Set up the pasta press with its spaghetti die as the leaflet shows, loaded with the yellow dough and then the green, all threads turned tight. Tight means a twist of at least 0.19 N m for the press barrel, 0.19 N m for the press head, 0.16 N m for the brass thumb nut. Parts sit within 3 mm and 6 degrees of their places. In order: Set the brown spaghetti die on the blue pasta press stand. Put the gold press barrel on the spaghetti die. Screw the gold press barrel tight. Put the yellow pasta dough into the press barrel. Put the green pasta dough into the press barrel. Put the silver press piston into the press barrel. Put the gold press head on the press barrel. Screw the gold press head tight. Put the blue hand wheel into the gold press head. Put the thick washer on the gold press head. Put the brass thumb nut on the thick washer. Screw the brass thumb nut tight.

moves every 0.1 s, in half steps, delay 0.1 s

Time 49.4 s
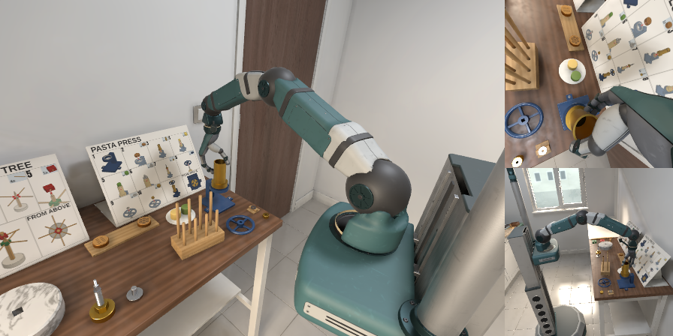C527 R476620487558580484423560522058t516510624i524582625m507584625e518530426

R511502512500618500500
R512502510500618500500
R516500507498618500500
R515500505498616500500
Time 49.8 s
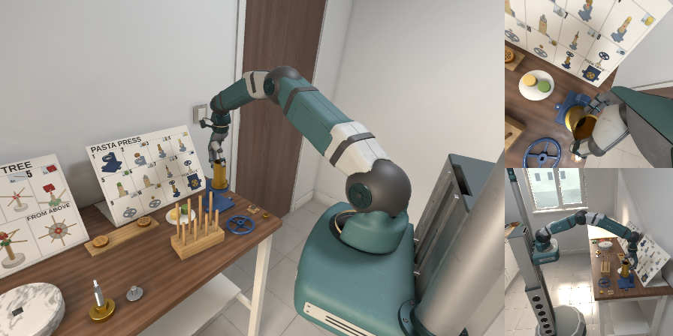C527 R476620488525580446466560573058t516509624i524581625m507583625e522528428

R515500501498614498500
R516500497498614498500
R513502495498612500500
R513502493498612500500t499520498i499493499m499489498
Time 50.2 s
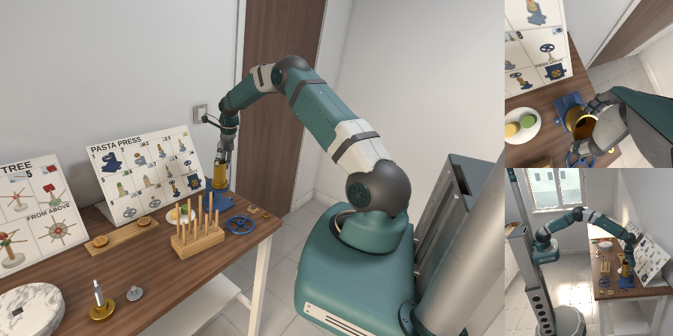C527 R477620488476580445531560574058t516509624i524581625m507583625e526522426

R510500490498610498500
R508500490498608498500
R506502489498606500500
R503500487498606500500
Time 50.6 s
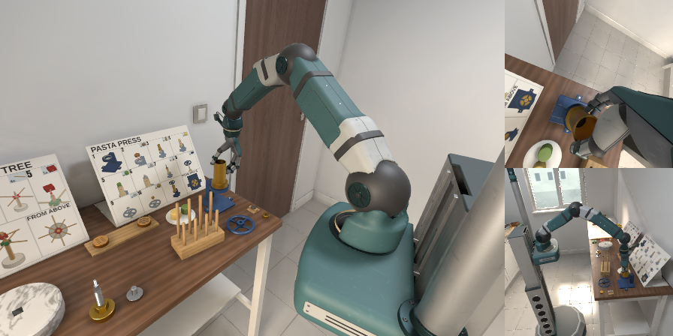C527 R477620488444580479574560529058t514508624i524580625m506583625e527515423

R499500488498604500500
R497500488500604500500
R495502489500598500500
R496502493500562500500
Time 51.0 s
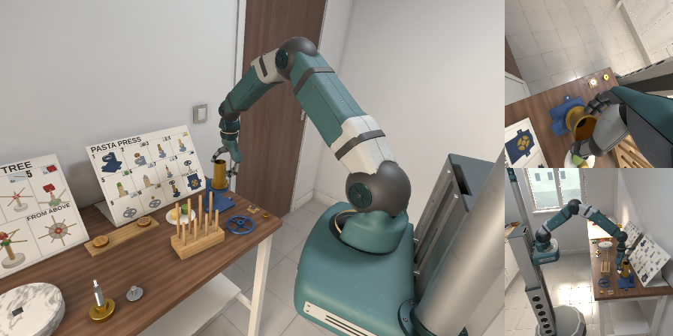C527 R478620487445580523574560469058t513509624i524580625m506583625e526512419

Rt502520498i500494500
hold
hold
R500500500502496502500t501510500i499497500m500495499
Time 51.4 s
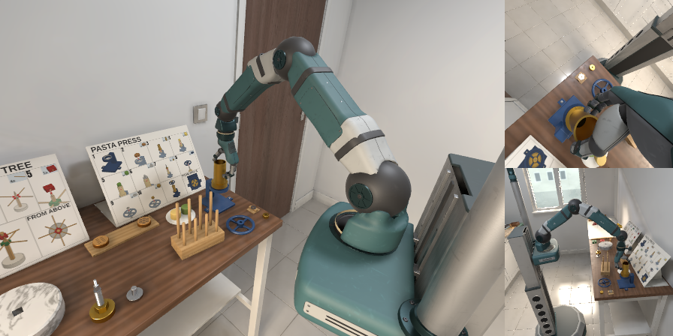C527 R478620487453580537563559450058t514509624i524580625m506583625e525512419

R500500502502488502500t499500500i499500500m499500500
R501500506502456502500t500498500i500502500m500502500
R504500509500422502500t499496500i500504500m500505500
R503502512500406500500t500492500i500511500m501509500
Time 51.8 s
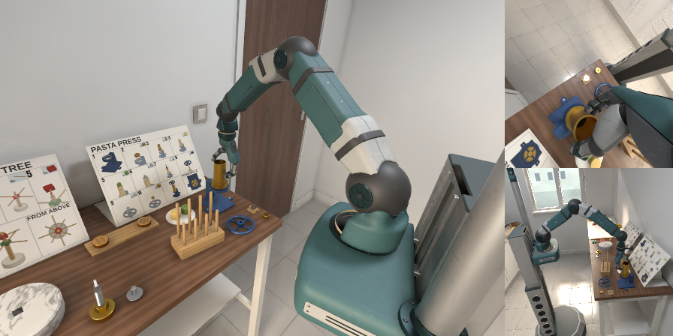C527 R477620487446580526572560465062t514507624i524583625m506585625e525512419

R500502510500402500500t500493500i500510500m500507500
R500500510500400502500t501497500i500506500
R498498511502400502500t501501500i500501500
R496500511500400500500
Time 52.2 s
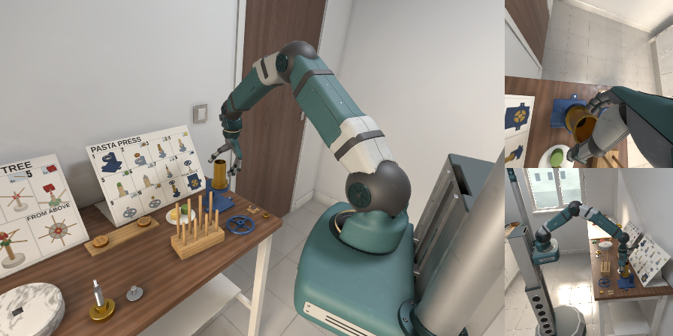C527 R477620488442580484577560520077t515500624i524593625m506592625e527514422

R494500510500398500500i500499500m501500500
R492500508500396500500
R489500506500394502500
R489500505500394500500
